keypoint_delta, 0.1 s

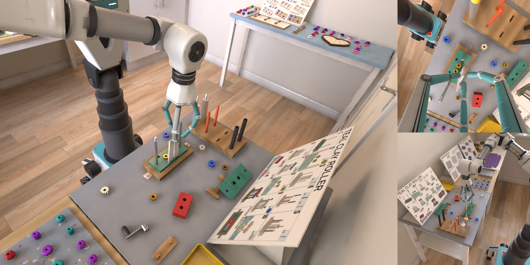R -17 509 509, -4 100 -1, 76 2 -65, 19, tips 0 -16 199, 14 8 199, -13 8 199. Base. Camera 637, 7 69 72, 100 -10 0

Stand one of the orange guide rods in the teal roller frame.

R502473502497500504503500498t500500500i500500500m500500500 B500500500
